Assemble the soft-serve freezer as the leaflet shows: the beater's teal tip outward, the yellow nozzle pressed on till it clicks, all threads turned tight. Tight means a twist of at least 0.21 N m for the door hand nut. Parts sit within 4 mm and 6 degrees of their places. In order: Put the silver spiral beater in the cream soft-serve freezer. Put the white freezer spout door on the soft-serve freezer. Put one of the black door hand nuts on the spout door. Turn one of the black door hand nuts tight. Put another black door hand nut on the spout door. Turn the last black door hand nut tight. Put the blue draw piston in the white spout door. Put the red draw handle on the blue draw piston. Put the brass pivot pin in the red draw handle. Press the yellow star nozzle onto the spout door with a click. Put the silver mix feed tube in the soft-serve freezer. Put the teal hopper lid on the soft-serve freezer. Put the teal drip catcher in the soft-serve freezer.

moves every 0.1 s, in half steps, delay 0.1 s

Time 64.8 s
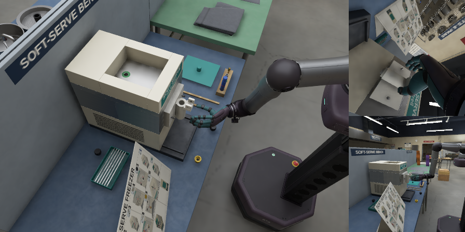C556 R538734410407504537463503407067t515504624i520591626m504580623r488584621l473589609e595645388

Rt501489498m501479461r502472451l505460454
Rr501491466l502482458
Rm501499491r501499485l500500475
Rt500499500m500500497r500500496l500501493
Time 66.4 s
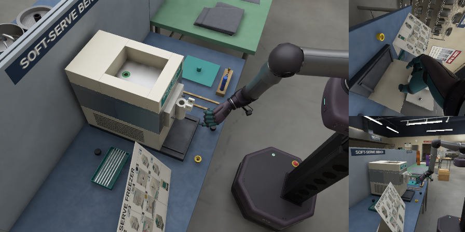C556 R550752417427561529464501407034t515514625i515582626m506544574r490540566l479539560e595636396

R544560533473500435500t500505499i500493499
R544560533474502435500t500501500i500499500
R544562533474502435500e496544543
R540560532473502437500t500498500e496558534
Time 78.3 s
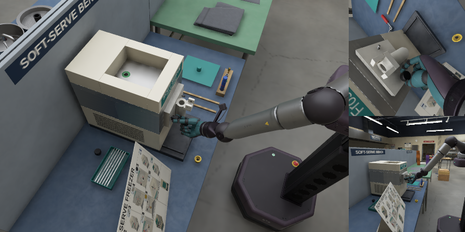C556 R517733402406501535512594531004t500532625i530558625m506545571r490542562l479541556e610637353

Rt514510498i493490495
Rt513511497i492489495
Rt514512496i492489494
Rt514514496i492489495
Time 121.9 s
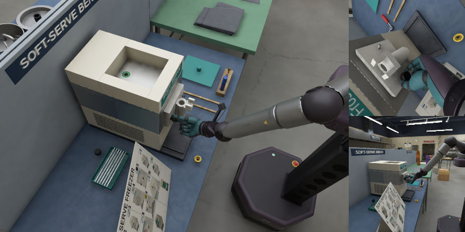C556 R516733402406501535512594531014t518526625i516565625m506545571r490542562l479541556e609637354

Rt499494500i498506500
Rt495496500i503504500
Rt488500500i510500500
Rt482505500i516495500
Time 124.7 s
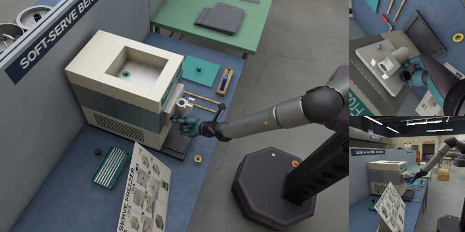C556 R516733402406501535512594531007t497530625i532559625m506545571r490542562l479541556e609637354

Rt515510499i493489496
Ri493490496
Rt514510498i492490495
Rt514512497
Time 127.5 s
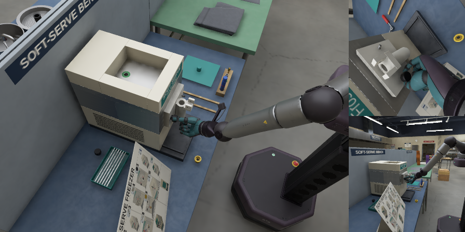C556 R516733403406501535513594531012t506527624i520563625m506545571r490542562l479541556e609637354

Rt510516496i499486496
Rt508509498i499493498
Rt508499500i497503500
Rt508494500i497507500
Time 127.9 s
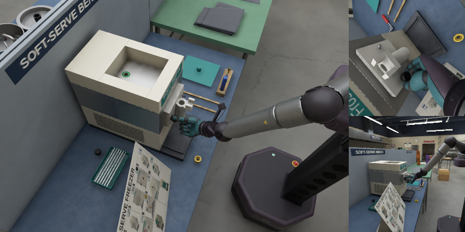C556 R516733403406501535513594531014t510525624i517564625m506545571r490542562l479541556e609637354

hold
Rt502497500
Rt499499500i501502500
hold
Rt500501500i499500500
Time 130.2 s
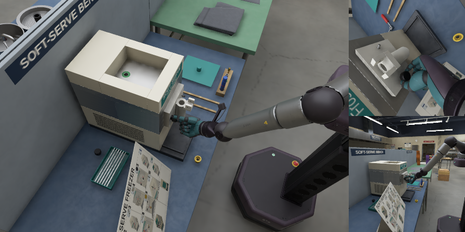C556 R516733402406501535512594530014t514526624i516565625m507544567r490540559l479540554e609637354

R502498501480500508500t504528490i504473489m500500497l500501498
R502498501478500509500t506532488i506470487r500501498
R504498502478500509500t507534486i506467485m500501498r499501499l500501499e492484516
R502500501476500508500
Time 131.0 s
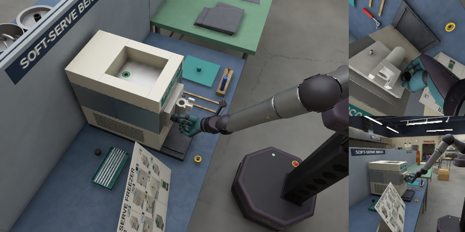C556 R516733403406501535504600507013t514527624i517564625m507545563r490543556l478542551e607631360

R502498496478498509500
R502498496478498509500
R502498496476500508500
R502496496478500509500
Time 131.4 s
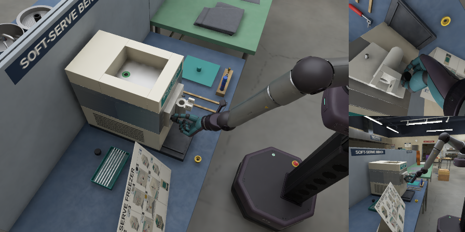C556 R516733403406501535499600494013t513527624i518563625m507545563r490543556l478542551e603626371

R502496496480500508500t510534486
R502498496486498506500e492496529
R502498496490498506500
R502496496491498504500
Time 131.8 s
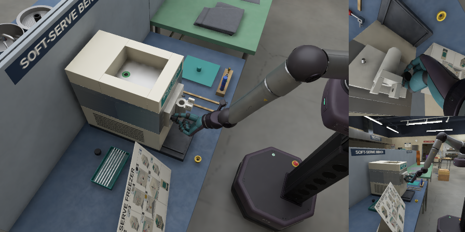C556 R516733403406501535496599484012t512527624i518563625m507545563r490543556l478542551e600624379

R500496496491500504500t511533486
R501496494491500504500
R501496494491500504500t512533486
hold
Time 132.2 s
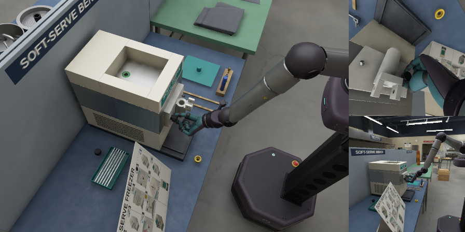C556 R516733403406501535494598480012t514527624i518563625m507545563r490543556l478542551e600624381

R500496496491498504500
R502496496491498504500
R502496496491498504500
R500496496491500504500
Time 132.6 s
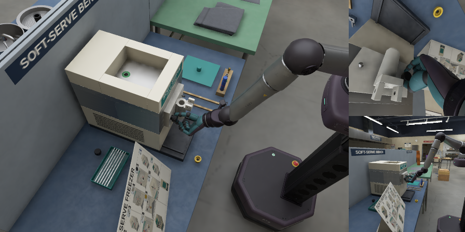C556 R516733403406501535492597476012t516528624i518563625m507545563r490543556l478542551e599623385

R501496494491500504500
R501496494491500504500
R501496494491500504500e494502529
R501496494491498504500
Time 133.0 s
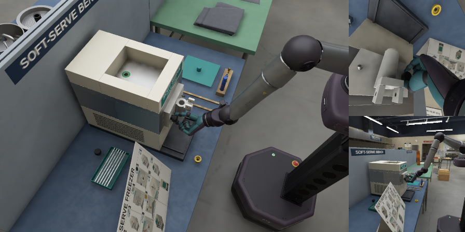C556 R516733403406502535491595472012t516528624i518563625m507545563r490543556l478542551e599623388

R500496496491498504500
R500496496493498505500
hold
R501494494496500503500t510533486
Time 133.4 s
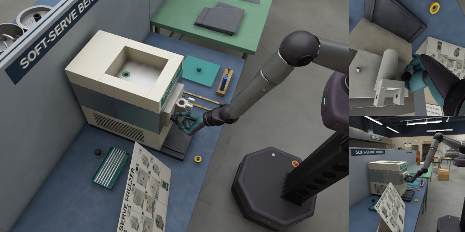C556 R516733403406501535489594468012t516528624i518563625m507545563r490543556l478542551e598623392

hold
hold
R502498501500500500500
hold
hold
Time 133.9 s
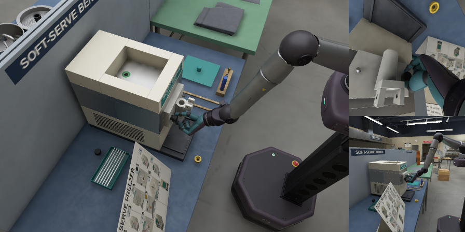C556 R516733403406502535489594467011t516528624i518563625m507545563r490543556l478542551e598623393

R503498499
hold
R502498501500500500500
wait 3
Rt511533486i503470486
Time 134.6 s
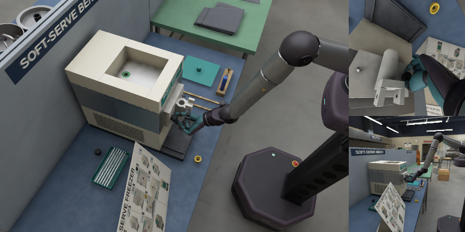C556 R516734403406502535490594468011t516528624i518563625m507545563r490543556l478542551e598623392

hold
hold
hold
Rt493511496i505472486
R503484499501500503500t492503500
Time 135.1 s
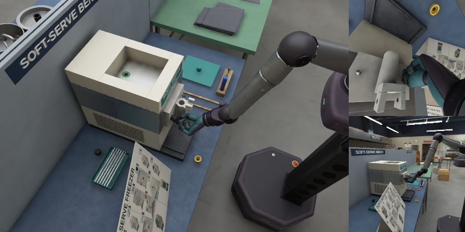C556 R516735404406503535491594468000t527556613i517555623m507545562r490543556l478542551e598623393

Rt492503500
Rt493505498i506471485
R500484496t495501500i505475487m500500501
R499482493497500505500t492486506i501493497m500500504r500498503l501499503
R497482492t491469508i499513501m500499509r500498507l501498507
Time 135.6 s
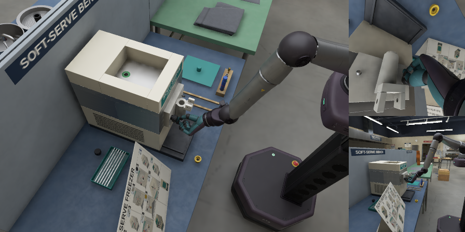C556 R517735404407503536491594468000t526556615i516555624m507545563r490543556l478542551e598623392

R497482492t490463508i498520502m500499507r500499505l500498505
Rt489462508i498521502r500500503
Rt487466505i499513501m499500502r500500502l500500502
R500500500500500500500t494487501i500503500m499500502
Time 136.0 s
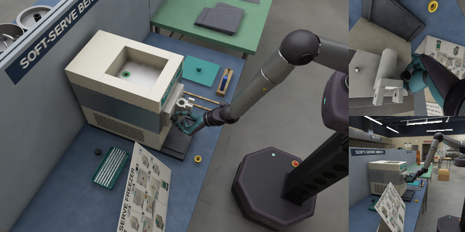C556 R516733402406501535489594466025t517520623i514576626m507544571r490541562l478539557e598622393

Rt499500500m500500504r500500502
R515498501t501506500i500498499m500500502r500500502l501500501
R537498489t501506501i500498499m500500502
R556498482t501504501
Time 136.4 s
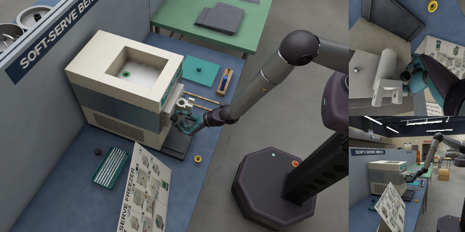C556 R517733402406501535489593466030t514515624i515576626m506544574r490541565l479540559e598622393

R568498476r500499501l500500501
R573496476
R573496476r500500501
R560498479
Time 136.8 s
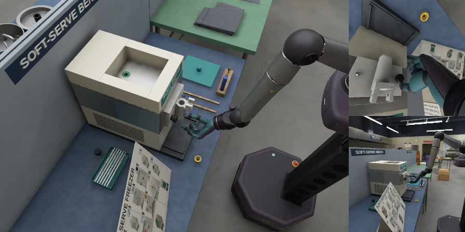C556 R527733398406501535489593466026t515518625i515576625m506544574r490540566l479539560e599620391

R539498486
hold
hold
hold
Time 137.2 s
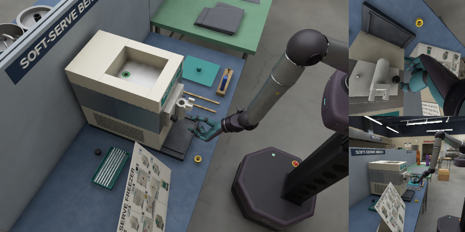C556 R533733396406501535489593466026t515518625i515576625m506544574r490540566l479539560e600618389

hold
hold
hold
R503498499
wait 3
R508450497502496496500t500497500i500503500
R514402494504494493500e546404494
R518362491505492491500e570368495
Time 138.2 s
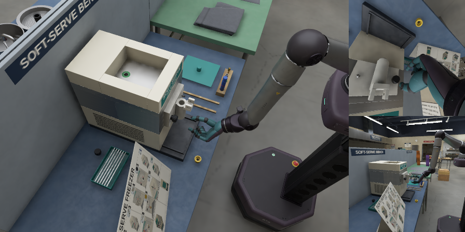C556 R534732395406502535489594467027t515518625i515576625m506544574r490540566l479539560e601617388

R521352490505492489500e585362496
R520350492505492489500
R520350492504492488500e605374513
R522350493504492488500e614384513
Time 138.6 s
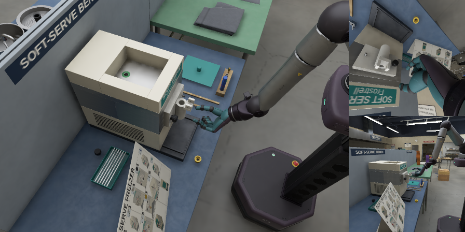C556 R536709393405506530496595469030t515516625i515578625m506544574r490540566l479539560e614594388

R522350493504492488500e622396512
R522354496505492491500
R523358503504494493500
R525368508504494493500
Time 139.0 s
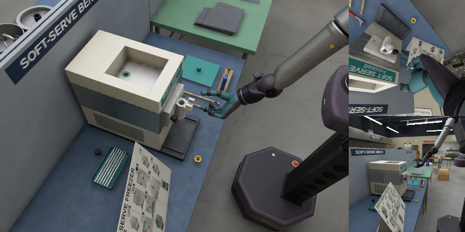C556 R539684392404512526504596472030t515516625i515578625m506544574r490540566l479539560e633576391

R526376515503496495500
R529384526502496496500
R532388539
R536398557499500502500
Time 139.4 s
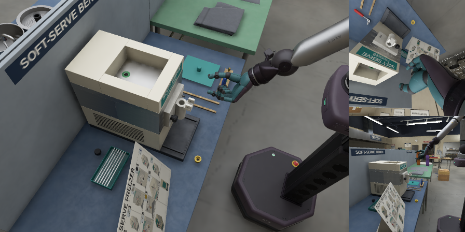C556 R543664394404515523509596474031t515516625i515578625m506544574r490540566l479539560e653567384

R542410573500502504500
R549428594498506508500
R553444612498508513500
R557452623497508514500
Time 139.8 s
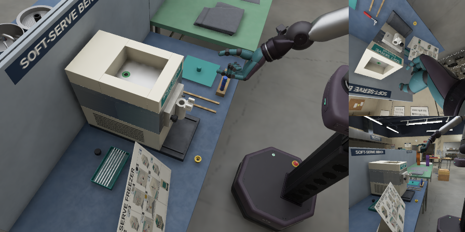C556 R550648405404513523507596474031t515516625i515578625m506544574r490540566l479539560e668563387

R557458627497508514500
R545468597498506513500
R527482554
hold
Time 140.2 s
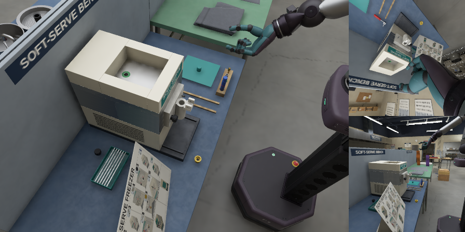C556 R558640425404506527498596472031t515516625i515578625m506544574r490540566l479539560e679560401

hold
R502498501500502500500
hold
hold
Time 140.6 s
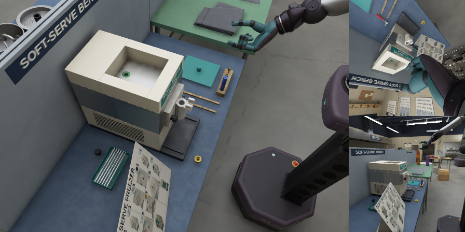C556 R559639427404505528497596472031t515516625i515578625m506544574r490540566l479539560e681560403

hold
hold
B501501500
B503505501
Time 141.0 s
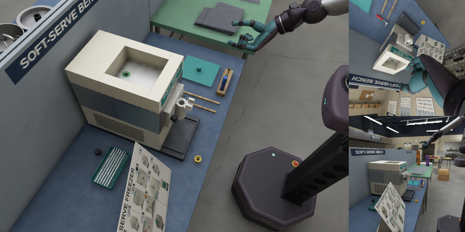C556 R559639427404505528497596472031t515516625i515578625m506544574r490540566l479539560e681560403

B507511503
B512517504
B516523505
B520529506
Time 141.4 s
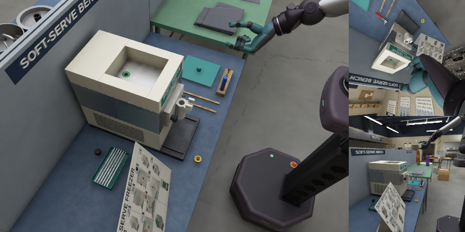C556 R555639424404505527497596472031t515516625i515578625m506544574r490540566l479539560e676560400

B523535507
B527540509
B530544510
B532548511
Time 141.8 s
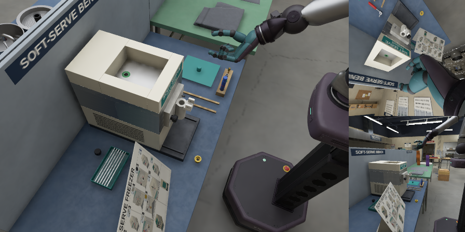C556 R539639411403505525497596471031t515516625i515578625m506544574r490540566l479539560e661560390

B534552511
B536555512
B538556512
B539558513
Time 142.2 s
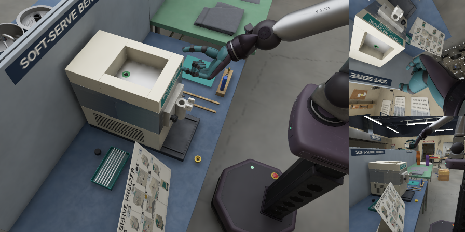C556 R516639392403505522499596471031t515516625i515578625m506544574r490540566l479539560e638560375

B540559513
B539559513
B539559512
B538558512
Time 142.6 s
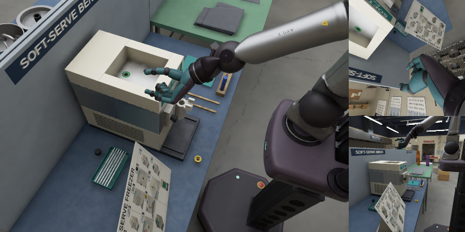C556 R489639369402505518500596471031t515516625i515578625m506544574r490540566l479539560e613560357

B537555512
B535552512
B533549511
B531546510
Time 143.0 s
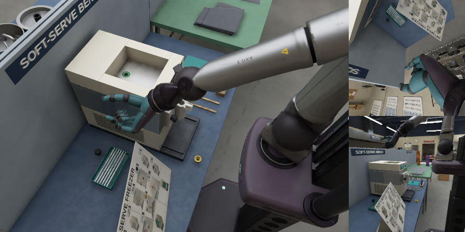C556 R465639345401505514501596472031t515516625i515578625m506544574r490540566l479539560e589560338

B528542509
B524537508
B521531507
B517525505
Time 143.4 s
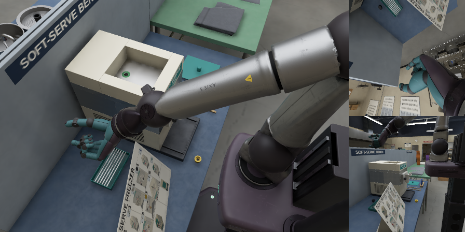C556 R448640327401505512502596472031t515516625i515578625m506544574r490540566l479539560e572560324

R504498504 B513519504
B509513503
B505507502
hold
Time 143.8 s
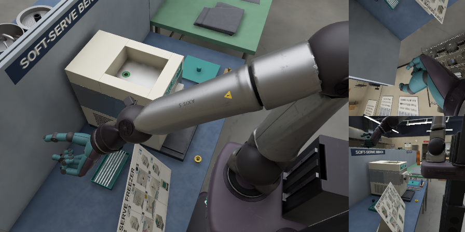C556 R440639318401505510502596472031t515516625i515578625m506544574r490540566l479539560e564560317

hold
hold
hold
hold
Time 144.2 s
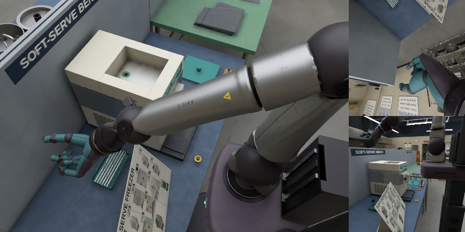C556 R440639318401505510502596471031t515516625i515578625m506544574r490540566l479539560e563560316

R499542524514494485500
R499586547530486472500
R495620563540480460500
R492630565544476457500
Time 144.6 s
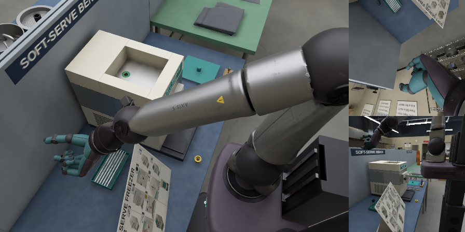C556 R439645321401511508509597478031t515516625i515578625m506544574r490540566l479539560e559561311

R490632569543472459500
R492630570540468462500
R491626572536464464500
R490620573532458467500
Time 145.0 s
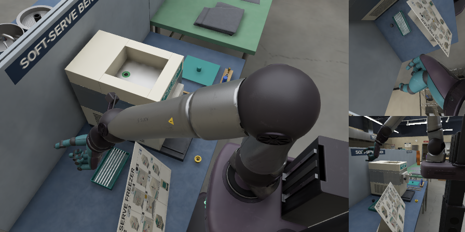C556 R437668331405533498532594506031t515516625i515578625m506544574r490540566l479539560e537566300

R488616572531452471500
R485614573527446473500
R484612572524444474500
R484612572523444476500
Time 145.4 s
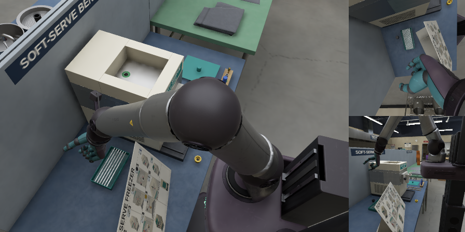C556 R435688342415550482543584533031t515516625i515578625m506544574r490540566l479539560e516575303

R482614571526444475500
R482616571529446474500
R482620571531448473500
R483622570534450472500
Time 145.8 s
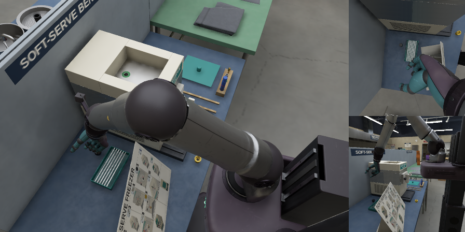C556 R432708353433566466539571559031t515516625i515578625m506544574r490540566l479539560e499588312

R483626570537452472500
R484626568540454471500
R482628567540454471500
R483630565541454472500
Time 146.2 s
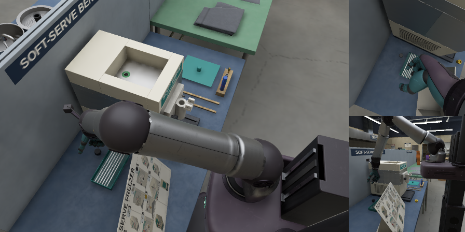C556 R429730365455582465529551581031t515516625i515578625m506544574r490540566l479539560e485608314

R483630565541456472500e454678468
R483632565543456472500e469688464
R481630564543454472500
R480630562543454472500e504706479
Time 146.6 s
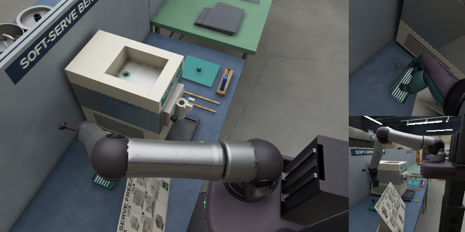C556 R427752377479595476512527596031t515516625i515578625m506544574r490540566l479539560e477636311

R483618556538460474500e521694490
R485602544532466480500e530674497
R489566526522476488500e525616504
R496534512e514564503
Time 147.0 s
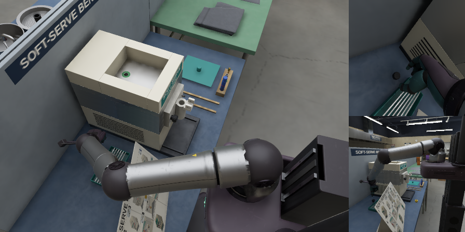C556 R424773387498600495491505599031t515516625i515578625m506544574r490540566l479539560e479667309

R498510504
hold
hold
hold
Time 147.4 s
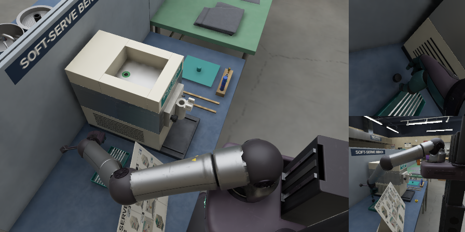C556 R424778389500600500485500599031t515516625i515578625m506544574r490540566l479539560e481675309

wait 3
Re494490512
Rt500502500i500498500
R501512503t500505499i500496500m500500499r500500499l500500499e498500521
R500536504t500501500i500499500m500500499r500500499l500499500e508528529
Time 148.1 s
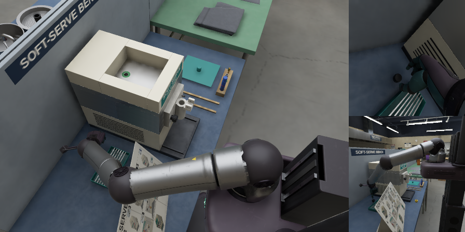C556 R424777389500600500485500599030t515516625i515578625m506544574r490540566l479539560e480674310

R500550504i500499500m501500500r501500500
R501552503m500500501r500500501
R502546501500500500500
R503544499t500503500i500498500
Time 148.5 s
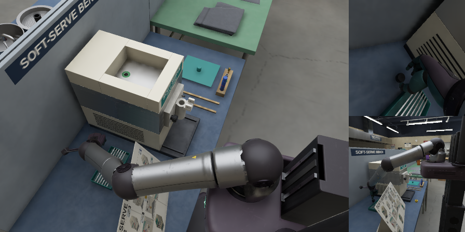C556 R423784389500600500485500599028t515517625i515576625m507544574r490540566l478539560e482679314

R501534498t500506500i500495500
R502520501
R502508501t500505500i500495500
Rt500505500i500495500
